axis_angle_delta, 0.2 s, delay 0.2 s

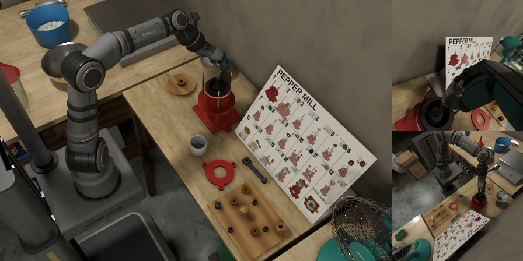R 553 55 265, 31 10 -94, 42 -91 4, 17, tips 13 24 105, 18 55 105, 3 53 105. Base. Camera -2 -683 1183, 31 49 -81, 84 -54 0

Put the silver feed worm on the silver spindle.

position: -0.1 0.0 -6.5; rotation: -0.09 -0.03 -1.00 0.5; gripper: 0.3; thumb: 0.0 1.5 -0.5; index: -0.1 -1.0 -0.3; middle: 0.0 -0.5 -0.1
base: 0.0 0.0 0.0
